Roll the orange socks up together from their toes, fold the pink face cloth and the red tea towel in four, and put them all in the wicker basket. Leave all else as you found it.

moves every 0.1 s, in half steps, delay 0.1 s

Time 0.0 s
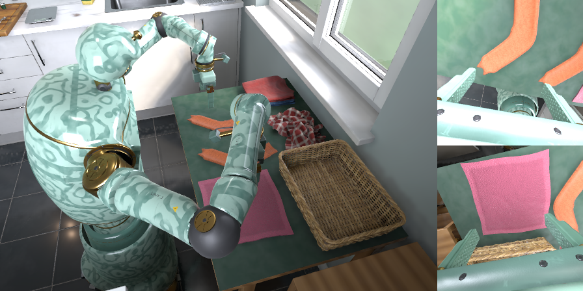C547 R518663378499600500470500595110e499619309 L488671476501600500529500404110e443624532

hold
B501501501
B504504505
B509507510
R499500503 L499500503 B513511514
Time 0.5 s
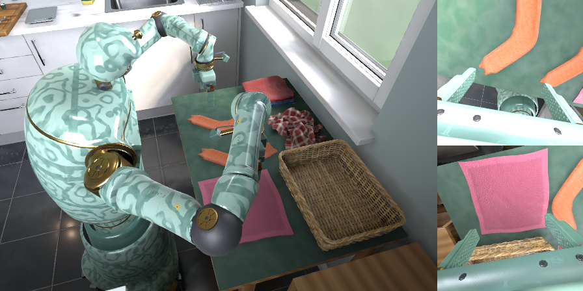C547 R519663380499600500469500595110e500619310 L488671478501600500530500405110e443624533

R501500502 B515514517
B517516519
B519517521
B520518523
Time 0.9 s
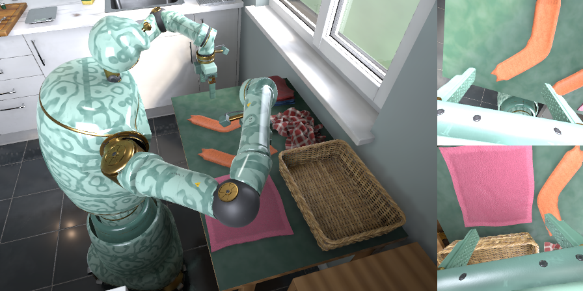C547 R526663398499600500463500593110e511619328 L489671493501600500536500407110e440624547

B520518522
B518516520
B516514518
B513511515
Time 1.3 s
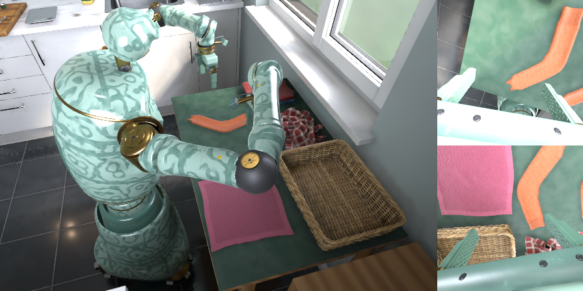C547 R531663414499600499458500591110e519619342 L489671508501600500542499409110e437624556

B509508511
B505505505
hold
L499498498
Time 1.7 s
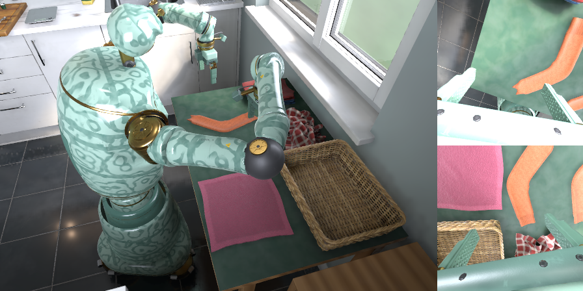C547 R533663422499600499456500590110e524619351 L488671514501600500544499410110e434624563

hold
hold
hold
R498504508500514500497 L495510491500506500494
R498508520500532500484 L491524480497512499460
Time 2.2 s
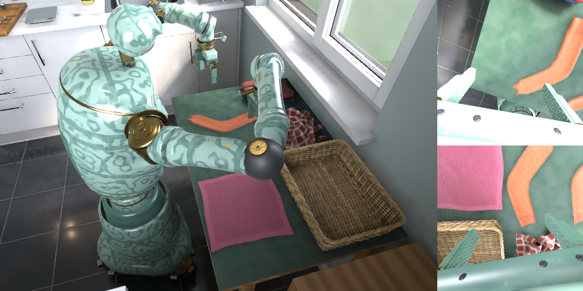C547 R533663422499600499456500590110e524619351 L488671514501600500544500410110e435624563

R498516536499554498500 L482542466496520500460
R497522550499572498487 L475556454496526500465
R499526557499582498500 L473566446495530499500
R497526558499588498488 L474570444495532499500
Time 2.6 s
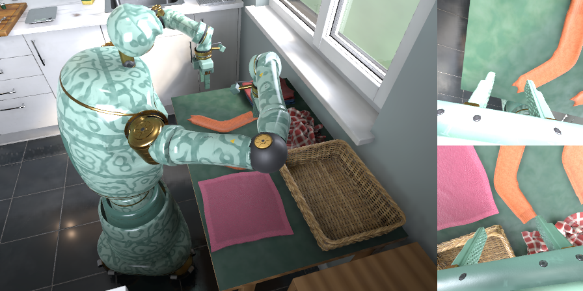C547 R533667429500600498493501600081e528621358 L485680507500600498531498405040e437631563

R495526559499590498500 L474564448495528499500
R496526560501590497487 L476554456495522499500
R496528560501590497500 L483540468496516498500
R498528559500590496487 L489524481497510499500
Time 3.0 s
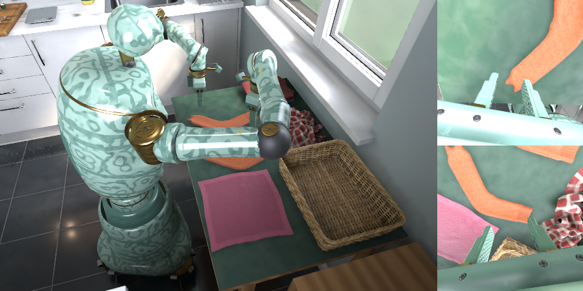C547 R532673443500600497558503582056e532626372 L479695496500600494510494401040e441642561

R498528559500590496500 L494510490e500518500
R496526560500590496497
R495526559500590496500e500540563
R495528559500590496500
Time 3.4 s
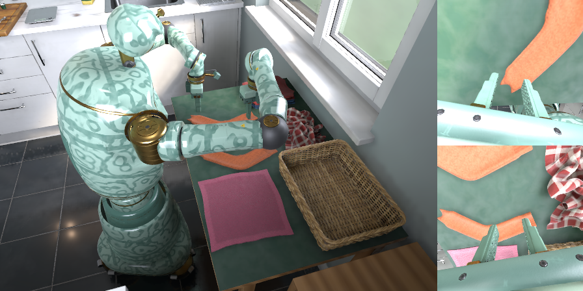C547 R532679456500600495596501526040e534632386 L478698493500600493505493400040e442646560

R498528559501590495500
R498526559501590495500
R496526560500590496500
R496526560499590494500
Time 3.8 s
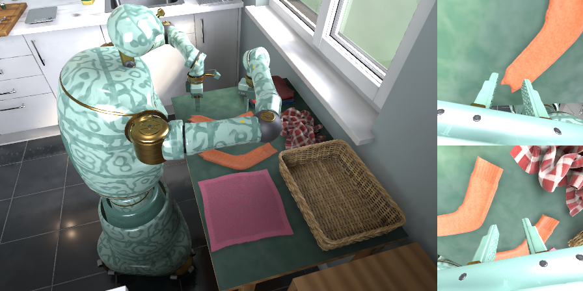C547 R531686470500600495591498458040e532641400 L478698493500600493506493400040e442646560

R496528560500588493500e479510559
R497530562500584493500e476508561
R497530565500578493500e470510567
R498532567500568496500e464510568
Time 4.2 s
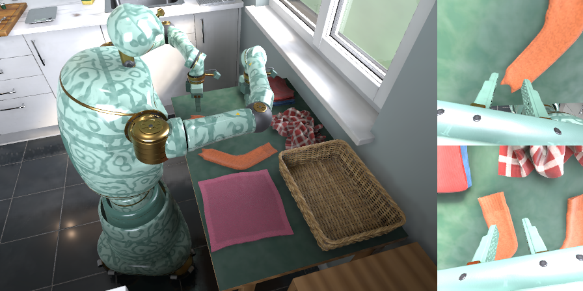C547 R531692483500600493545494411040e528644415 L478698493500600493506493400040e442646560

R499524554500548496500e465508555
R498516536502528496500e476504535
R499508517502514496500e490500515
hold
